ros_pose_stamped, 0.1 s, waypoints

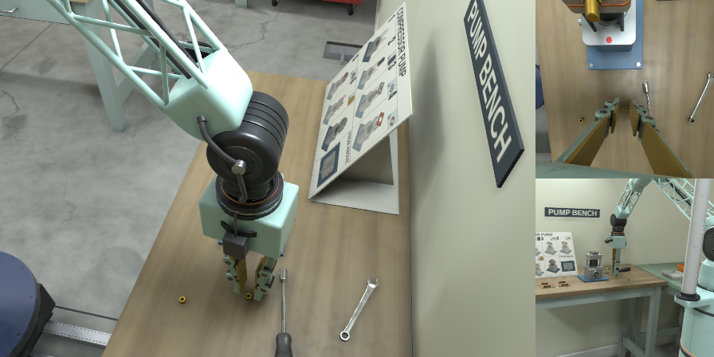R 933 -2 38, 0 0 -100, 99 -15 0, 24. Base. Camera 1027 -374 725, -12 67 -74, 98 20 2
pose: {position: {x: 0.9332, y: -0.0024, z: 0.0378}, orientation: {x: 0.759, y: 0.652, z: -0.003, w: 0.001}}
gripper: {position: 0.0244}
base: {forward: 0.0000, left: 0.0000, turn_left: 0.000}

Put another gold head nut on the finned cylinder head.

pose: {position: {x: 0.9334, y: -0.0021, z: 0.0246}, orientation: {x: 0.755, y: 0.656, z: 0.000, w: 0.003}}
base: {forward: 0.0005, left: 0.0000, turn_left: 0.000}
